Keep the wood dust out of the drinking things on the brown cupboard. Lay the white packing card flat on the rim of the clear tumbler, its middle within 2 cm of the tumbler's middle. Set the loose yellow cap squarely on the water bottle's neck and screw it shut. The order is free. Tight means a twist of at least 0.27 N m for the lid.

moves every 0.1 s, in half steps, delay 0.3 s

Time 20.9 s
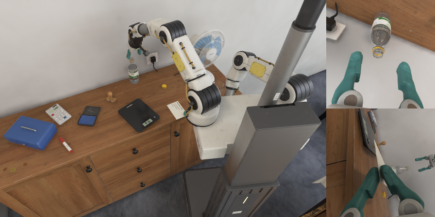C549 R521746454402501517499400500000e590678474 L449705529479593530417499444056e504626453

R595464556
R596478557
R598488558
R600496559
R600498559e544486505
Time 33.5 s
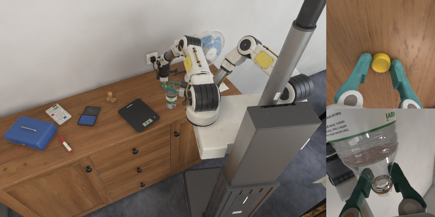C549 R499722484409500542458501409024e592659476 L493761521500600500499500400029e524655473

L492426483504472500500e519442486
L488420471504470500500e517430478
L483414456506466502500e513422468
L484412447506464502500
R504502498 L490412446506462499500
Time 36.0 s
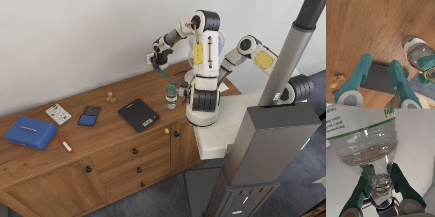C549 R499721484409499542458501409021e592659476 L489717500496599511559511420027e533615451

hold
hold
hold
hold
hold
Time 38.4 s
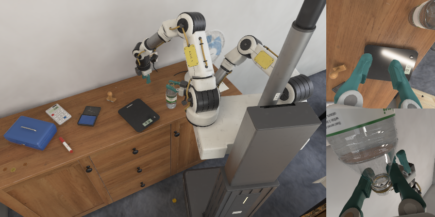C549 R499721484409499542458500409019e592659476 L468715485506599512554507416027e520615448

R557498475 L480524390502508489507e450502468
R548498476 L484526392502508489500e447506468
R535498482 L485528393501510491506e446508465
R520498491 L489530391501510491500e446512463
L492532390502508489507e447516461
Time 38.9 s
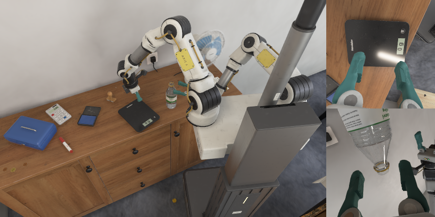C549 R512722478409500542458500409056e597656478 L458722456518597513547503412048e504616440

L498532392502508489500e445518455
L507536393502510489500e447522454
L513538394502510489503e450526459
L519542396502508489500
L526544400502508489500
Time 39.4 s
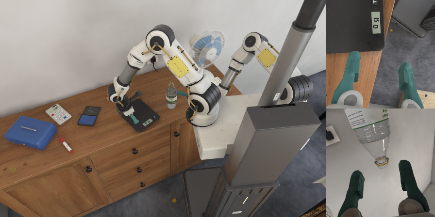C549 R514722477409499542458500409056e598656478 L456729431527595513540501408061e492618431

L532548402502508489500
L537550405502508489500
L541548410502508489500
L545548415503508492500
L540542426502508494500
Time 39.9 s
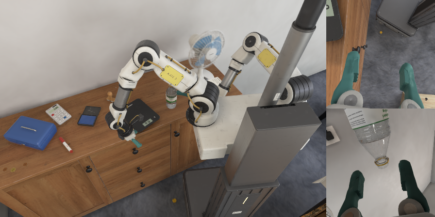C549 R514722477409499542458500409056e598656478 L462743403539591513532500405064e478629419

L534532443502506494500
L521520464
L511508483
L504500493500500500500
L503498499
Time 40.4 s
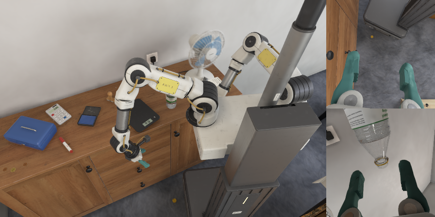C549 R514722477409499542458500409056e598656478 L471752387545588513527500404064e472637410

hold
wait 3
L501500498
R501498498e503500499 L501504498e499508502
Re503502499 L501508498e499512502
Re504500498 L503512499e499514502
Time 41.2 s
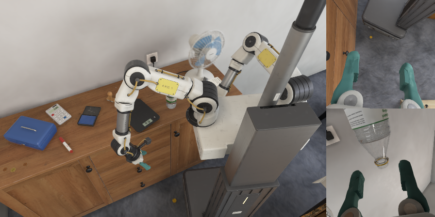C549 R514722477409499542458500409056e598656478 L472753386545588513527500404064e471638409

Re504500498 L503514499e500516500
Re506502499 L503516499e500520500
Re507502497 L500520500e500522500
Re507502497 L500522500e500526500
Re509502497 L503526499e500528500
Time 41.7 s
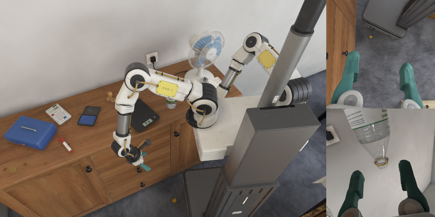C549 R514722477409499542458500409056e599657478 L472757386545588513527500404064e471642409

R503496499e510502495 L503528499e500530500
Re510502495 L503530499e500534500
Re512504493 L501534498e499536502
Re513504491 L501536498e499538502
Re514506490 L501538498e500540500
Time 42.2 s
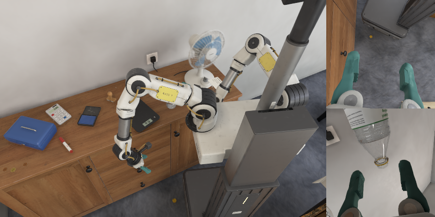C549 R514721477409499542458500409056e601657477 L471764386545588513527500404064e471649409

Re512506489 L503538499e500540500
Re513506487 L503540499e500542500
Re514506485 L502544501e500546500
Re516506482 L500546500e500548500
Re517506480 L501546498e500548500
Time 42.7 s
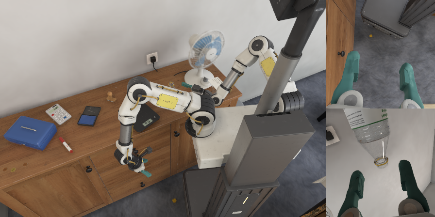C549 R514721477409499542458500409056e604659474 L472774386545588513527500404064e471660409

Re516506479 L503544499e500548500
Re516508479 L503546499e498548499
Re517508478 L500548500e498548499
Re516508475 L501548498e498550499
Re516508472 L503548499e497550501
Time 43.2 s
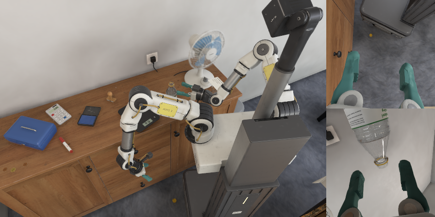C549 R514721477409499542458500409056e608660470 L472786386545588513527500404064e471670409

Re516510472 L503546499e497548501
Re517510470 L500544500e500546500
Re516512468 L500544500e500546500
Re515512465 L500544500e500546500
Re515514465 L503544499e500546500
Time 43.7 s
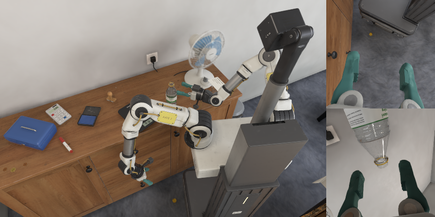C549 R514721477409499542458500409056e613663462 L472799386545588513527500404064e471684409

Re515514462 L503542499e500544500
Re513516461 L502540501e500544500
Re513516458 L500540500e500542500
Re513518458 L500538500e502542501
Re511520457 L501536498e502540501
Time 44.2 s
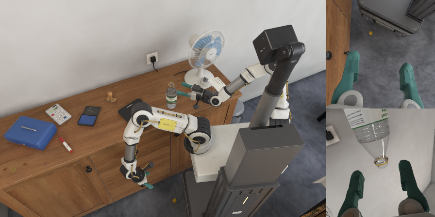C549 R514721477409499542458501409056e617666452 L472811386545588513527500404064e471696409

Re509522456 L503532499e503536502
Re507520459 L503530499e502534501
Re504518464 L502528501e500532500
Re502514471 L500526500e498528499
R503500499e501514472 L500524500e498526499
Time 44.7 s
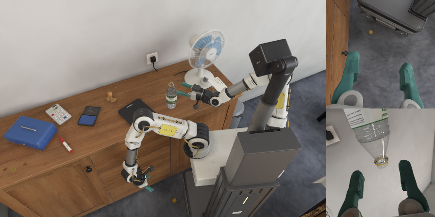C549 R514721477409499542458500409056e620671441 L472820386545588513527500404064e471706409

Re501512477 L501520498e500522500
Re501512479 L503516499e500518500
Re499510483 L502512501e500516500
R502500501 L502510501e500512500
L500508500
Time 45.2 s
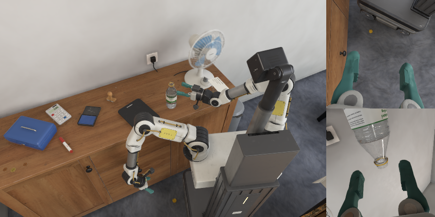C549 R514721476409499542458501409056e620675433 L472826386545588513527500404064e471711409

R503500499
hold
hold
hold
hold
R503498499e501504491 L502502501e500506500
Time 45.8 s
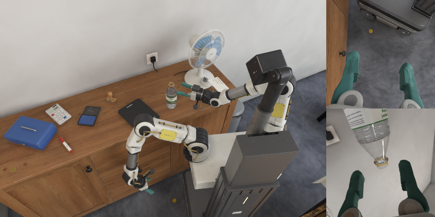C549 R514722477409499542458501409056e620676432 L471828386545588513527500404064e471713409

Re500508486 L502508501e500510500
Re503512485 L501512498e500514500
Re506514490 L501514498e500518500
Re512520496 L500520500e499522502
Re519526503 L502524501e499526502
Re525532509 L502528501e500530500
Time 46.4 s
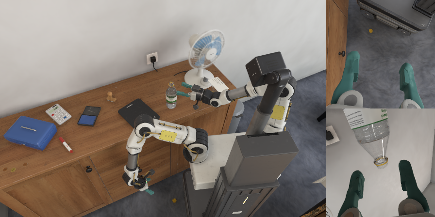C549 R514722476409499542458501409056e620677430 L471830386545588513527500404064e471715409

R502496501e527536510 L503530499e500534500
Re525540509 L500534500e500536500
Re525542506 L500538500e500540500
Re524546503 L500540500e500542500
Re521546501 L503542499e500544500
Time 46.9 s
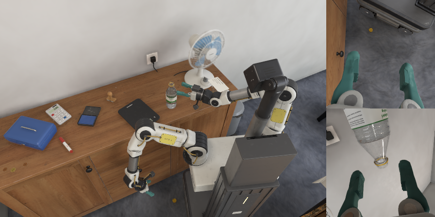C549 R514721477409499542458500409056e627686431 L472838386545588513527500404064e471724409

Re518546497 L503544499e500546500
Re515544495 L500544500e500546500
Re513544494 L500546500e498546499
Re510544495 L502546501e498546499
Re507544493 L502546501e498548499
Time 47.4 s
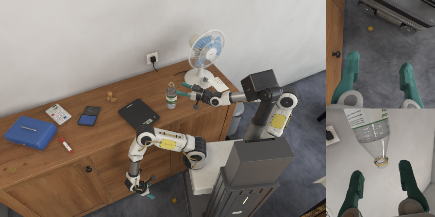C549 R514721477409499542458501409056e632698431 L472850386545588513527500404064e471735409

Re506544490 L500544500e500546500
Re505542489 L500544500e500546500
Re502542489 L500544500e500546500
R503498499500500500500e500542488 L500542500e500544500
Re500542486 L501538498e502542501
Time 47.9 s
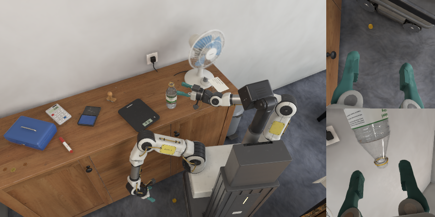C549 R514721477409499542458501409056e634709429 L472862386545588513527500404064e471747409

Re495540485 L503536499e502538501
Re494538487 L502534501e502536501
R500500500e493534488 L500532500e502534501
Re495528490 L500526500e502530501
R503500499e495522492 L500522500e500524500
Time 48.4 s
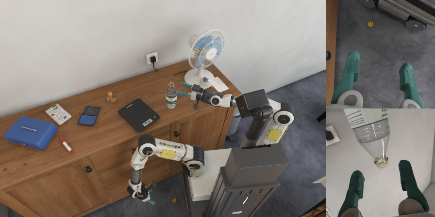C549 R514721476409500542458501409056e634718426 L472871386545588513527500404064e471756409

Re497518493 L502518501e500520500
L500516500e499518502
L500512500e499514502
Le500508500
hold
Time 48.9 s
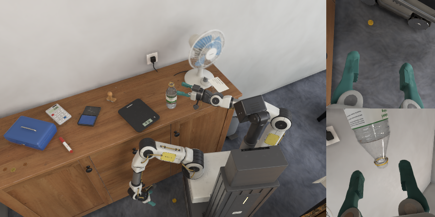C549 R514721476409499542458501409056e633726423 L472878386545588513527500404064e471763409

hold
hold
L506512502502508504500
L512524503507518507500
L516536505510526511500
L517544506512532515500
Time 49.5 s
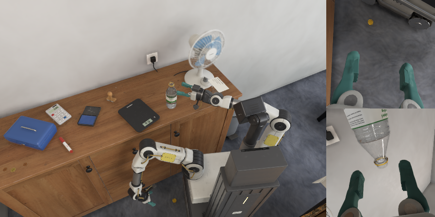C549 R514721476409499542458501409056e632726423 L472880386545589513525501403064e471765409

L519546507512534515500
L519546507512534515500
L519546507512534515500
L522546507510536514500
L522546507509536515500
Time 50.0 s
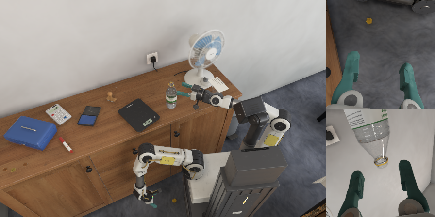C549 R514721476409499542458501409056e633726423 L476890387539592511501511401064e470768405

L521546509509534515500
L520544510507534514500
L520544510507536514500
R502500501 L521544511507536514500
L523544512506536513497
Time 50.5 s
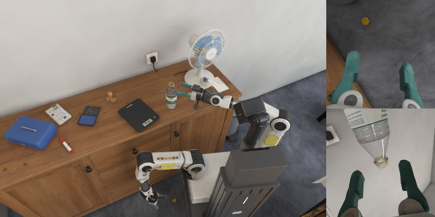C549 R514721476409499542458501409056e632726423 L481902389530595508468518407064e468775396

L522542514506536513497
L522542514506536513496
L522540514504536512500
L522540517504536512500
L523540520504536512500
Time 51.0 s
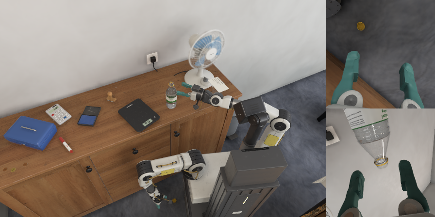C549 R514722476409499542458501409056e632726423 L487915393520598506436518426064e468787388

L525540521504538512495
L524538518501538513500
L525538521500538512500
L525538521500536512500
L525538521500536512496e502550530
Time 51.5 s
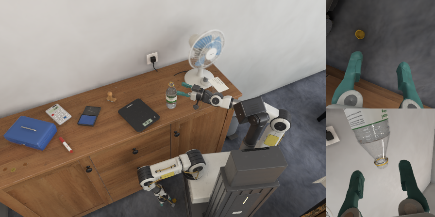C549 R514722476409499542458501409056e632726423 L493926398511599503413512452055e468799388

L523536520500536512500e504548531
L523534520499534509500e505546537
L518528516497528508500e506540535
L514518511498520506500e506528528
L507508507e503514514
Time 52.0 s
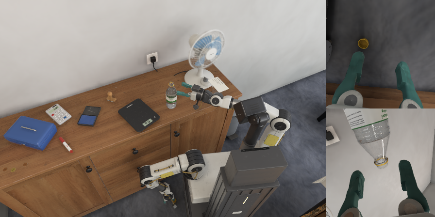C549 R514722476409499542458501409056e632726423 L498935402503600501402503479051e468809395

L503502502
L500500500500500500500
L500498500
L500498500
hold
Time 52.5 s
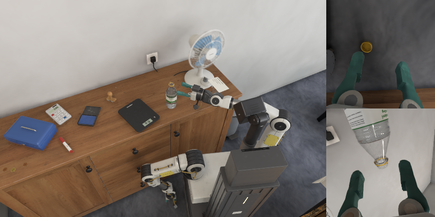C549 R514722477409499542458501409056e632726423 L500939404500600500400500491051e469815400

hold
L499500502
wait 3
L511520509
L523540520
L531554525
L533558526499500502496
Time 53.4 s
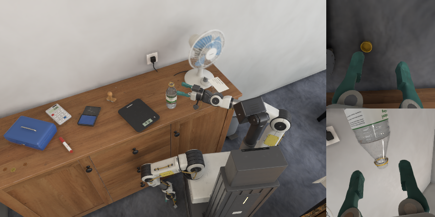C549 R514722477409499542458501409056e632726423 L500939405500600500400500491051e469817401

L526554519e530554512
L516544512502500501493e527542503
L506538506e523534501
L503534502e519528503
L500520500e513518501
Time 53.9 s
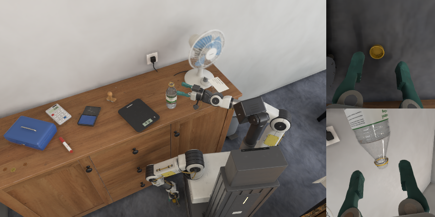C549 R514722477409500542458501409056e632726423 L507953410500600499400500490044e476831405

L500506500e504506500
hold
hold
hold
L500500500
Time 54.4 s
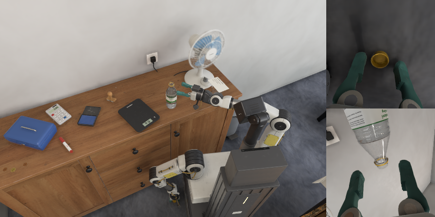C549 R514722477409499542458501409056e632726423 L508959411500600500400500490044e479835406

L499504502
L501508503498500499500
L501508503
L500508500
L500508500
L500510500
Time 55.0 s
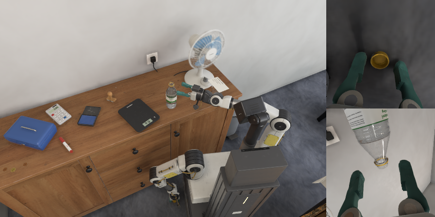C549 R514722477409499542458501409056e632726423 L508960411500600500400500490044e480835407

L500510500
L500508500
L500508500
L500498500
hold
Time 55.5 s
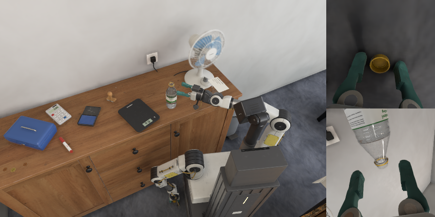C549 R514722477409499542458501409056e632726423 L508963411500600500400500490044e482838407

hold
hold
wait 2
L500498500502500501491
L502498501502500501482
hold
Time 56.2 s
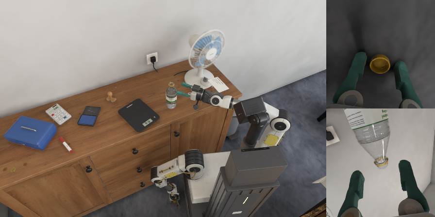C549 R514722477409499542458501409056e632726423 L508963411500600500400500490044e481837408

hold
hold
hold
hold
L500498500500500500497
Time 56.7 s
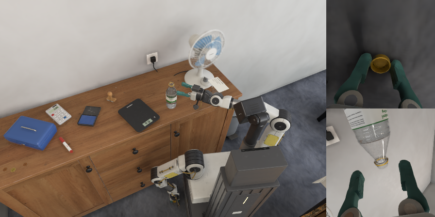C549 R514722477409499542458501409056e632726423 L508963411500600500400500490029e481837407

L500498500500500500497
L498496499500500500497
L498486499499500502497
L498474496499500502497
L497466498500500500497
L495466497500500500497
L495468497500500500497
L497470498500500500497
L498480499500500500497
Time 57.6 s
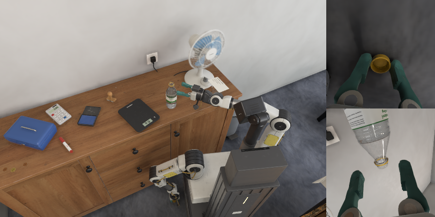C549 R514722477409499542458501409056e632726423 L508958411500600500400500490029e479834407

L500492500500500500497
L500500500500500500497
hold
L500498500500500500497
L495488497500500500497
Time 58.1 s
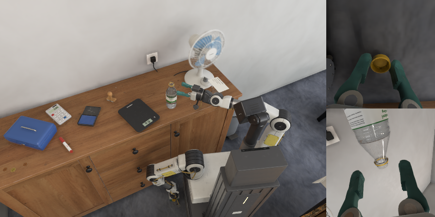C549 R514722477409499542458501409056e632726423 L507953410500600500400500490029e475829407

L487472491500502500497e485474483
L478452483500504500497e475454479
L469434478502504501497
L466424476502504501497
L464420475500506500497
L461420475498506499497
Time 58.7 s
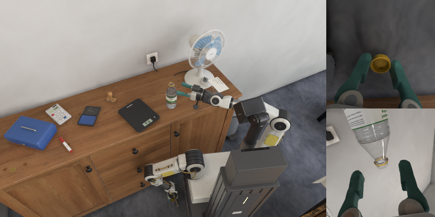C549 R514722477409499542458501409056e632726423 L503944408500600500400500492029e471821404

L460416477500506500497
L459412476500506500500e490404479
L460412477500506500497e498402477
L460410477500506500497
L459410479500506500497
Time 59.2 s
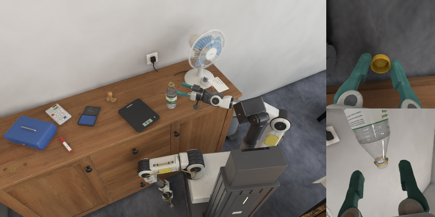C549 R514722477409499542458501409056e632726423 L494925402500600500400500497029e466803401

L459410479500506500497
L459410479500506500497
L459410479500506500497
L459410479500506500497
L463416481501504498497
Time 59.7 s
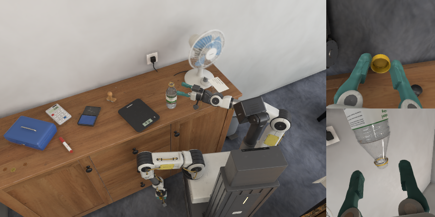C549 R514722477409499542458501409056e633726423 L483900396499600500400499503029e469771397

L464424482501504498497
L472436484500504500500
L479450489500504500500
L485468493
L492484497
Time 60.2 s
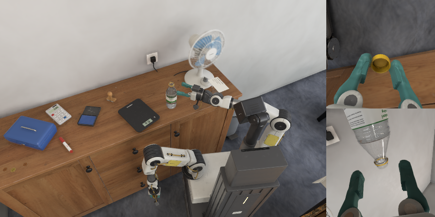C549 R514722476409499542458501409056e633726423 L473880391500600500400500507029e482750393

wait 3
L500498500
L500494500
Re502492504 L500488500e498490503
L500484500e498486503
R502500501e505482508 L500482500e497484501
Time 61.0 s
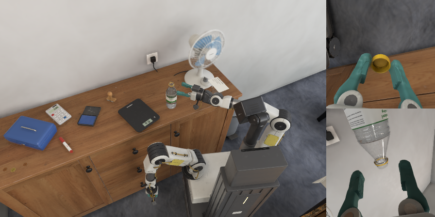C549 R514722476409499542458501409056e633726423 L471876390500600501400500508029e485747392

Re503482509 L501480498e498482499
Re503478509 L501476498e498476499
R503500499e505474510 L502472501e497474501
Re504472512 L502468501e499470502
Re501468513 L502466501e500466500
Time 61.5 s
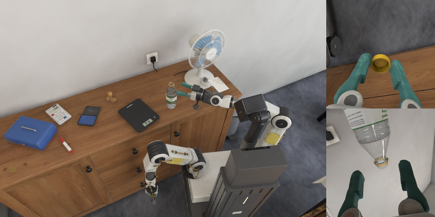C549 R514722477409499542458501409056e633723425 L471872390500600501400500508029e485743392

Re501466513 L500462500e498464499
Re501464513 L500460500e498462499
Re499462513 L500458500e500460500
Re497460512 L500456500e500458500
Re496458514 L500454500e500456500
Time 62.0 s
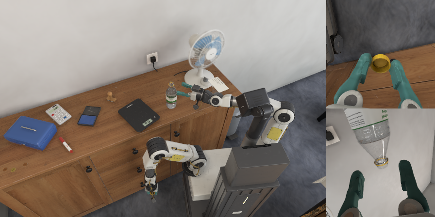C549 R514722476409499542458501409056e634714428 L471863390500600501400500508029e485733392

Re494458513 L503452499e500454500
Re492456512 L502452501e502454501
Re490456508 L500450500e502452501
R502500501e488456507 L500450500e503452499
Re487456506 L501450498e504452500
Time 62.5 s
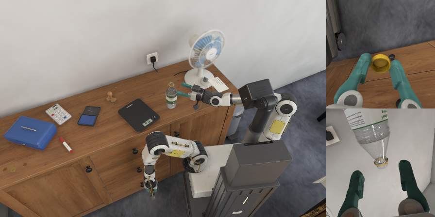C549 R514722476409499542458501409056e633703432 L472852390500600501400500507029e485721393

Re485456505 L502450501500500500497e504452500
Re482456503 L502452501e503454499
Re480454501 L502456501500500500497e500458500
Re477454499 L501458498500500500497e498460499
Re473454494 L500456500e498458499
